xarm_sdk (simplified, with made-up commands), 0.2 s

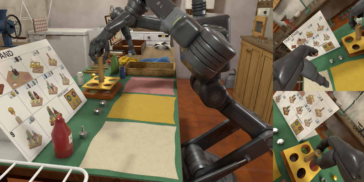R 507 67 154, 1 6 -100, 94 34 3, 16, tips 16 32 124, 24 65 125, 7 60 125, -10 43 56, -22 42 51. L 415 296 236, 0 0 -100, -100 0 0, 96, tips 15 12 123, 21 -106 124, 4 -106 125, -13 -107 122, -28 -104 102. Base. Camera 365 1066 385, -2 -93 -36, -100 3 0
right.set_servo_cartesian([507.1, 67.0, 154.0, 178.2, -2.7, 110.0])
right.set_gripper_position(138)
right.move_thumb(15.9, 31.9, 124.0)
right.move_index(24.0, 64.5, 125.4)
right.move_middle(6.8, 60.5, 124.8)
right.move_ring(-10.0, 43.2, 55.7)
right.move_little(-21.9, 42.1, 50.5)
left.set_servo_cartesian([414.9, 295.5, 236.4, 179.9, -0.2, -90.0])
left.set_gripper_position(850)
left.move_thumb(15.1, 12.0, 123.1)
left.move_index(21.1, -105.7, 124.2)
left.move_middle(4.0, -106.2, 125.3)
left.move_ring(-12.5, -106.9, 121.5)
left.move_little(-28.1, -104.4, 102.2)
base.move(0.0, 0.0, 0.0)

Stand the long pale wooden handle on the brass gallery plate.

right.set_servo_cartesian([506.8, 66.9, 153.7, 178.3, -2.7, 110.0])
right.set_gripper_position(181)
right.move_thumb(15.9, 28.8, 124.1)
right.move_index(24.3, 67.1, 125.6)
right.move_middle(6.8, 63.3, 125.1)
right.move_ring(-10.1, 43.5, 55.6)
right.move_little(-21.5, 42.1, 50.4)
left.set_servo_cartesian([415.0, 295.6, 236.4, 180.0, -0.1, -89.9])
